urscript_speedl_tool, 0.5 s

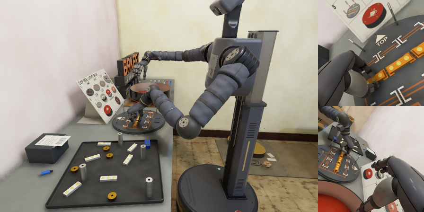R -128 296 1312, -15 90 -41, -30 -44 -85, 96, tips 15 -12 123, 21 106 124, 4 106 125, -13 107 122, -28 104 102. L -132 472 931, -1 100 1, 99 1 -16, 6, tips 17 -31 124, 16 -59 126, 7 -45 62, -10 -43 56, -22 -42 51. Base. Camera 504, 0 37 93, 100 0 0

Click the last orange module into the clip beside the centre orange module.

speedl(in_tool([0.000, 0.000, 0.000, 0.00, 0.00, 0.00]), a=5) # right
rq_move(0) # right
set_thumb([0.000, 0.000, 0.000]) # right
set_index([0.000, 0.000, 0.000]) # right
set_middle([0.000, 0.000, 0.000]) # right
set_ring([0.000, 0.000, 0.000]) # right
set_little([0.000, 0.000, 0.000]) # right
speedl(in_tool([0.000, 0.001, 0.001, 0.00, 0.00, 0.00]), a=5) # left
rq_move(226) # left
set_thumb([-0.001, 0.033, 0.007]) # left
set_index([-0.004, -0.032, 0.008]) # left
set_middle([0.000, 0.000, 0.000]) # left
set_ring([0.000, 0.000, 0.000]) # left
set_little([0.000, 0.000, 0.000]) # left
set_base([0.000, 0.000, 0.000])
